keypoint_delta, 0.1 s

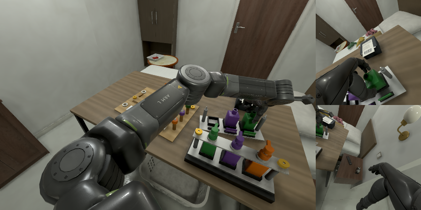R 483 207 -149, 0 100 0, 81 0 59, 96, tips 15 -12 123, 21 106 124, 4 106 125, -13 107 122, -28 104 102. L 437 445 461, 2 100 0, -28 1 -96, 57, tips 15 -11 124, 24 -83 125, 6 -83 125, -10 -40 66, -21 -39 60. Base. Head 54 37. Camera 1397, -2 62 78, 100 3 0

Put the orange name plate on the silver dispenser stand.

R500500500500500500500500500t500500500 L491458504501500507498500491t500494500i500506500m500506500r500500499l500500500 B500500500
